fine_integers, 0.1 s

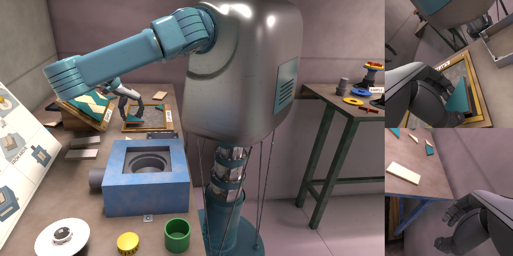R 369 -310 114, 0 0 -100, 100 -1 0, 32, tips 15 23 124, 24 70 125, 7 70 126. L 353 187 51, 0 0 -100, 40 92 0, 34, tips 15 -19 125, 23 -71 126, 6 -64 125. Base. Camera -367 776 490, 52 -72 -47, -79 -61 5
36882,-31019,11358,-22278,-22109,-11,3152,1483,2329,12440,2368,6953,12514,674,7009,12553,35265,18728,5060,6423,30741,34,3426,1479,-1871,12458,2344,-7150,12577,590,-6443,12527,0,0,0

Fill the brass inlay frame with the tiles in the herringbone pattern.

36864,-31038,11344,-22276,-22110,-11,3148,1494,2333,12441,2366,6959,12512,672,7002,12551,35269,18726,5073,6426,30787,63,1929,1577,-3213,12253,2306,-6489,12436,570,-5865,12331,-1,4,0
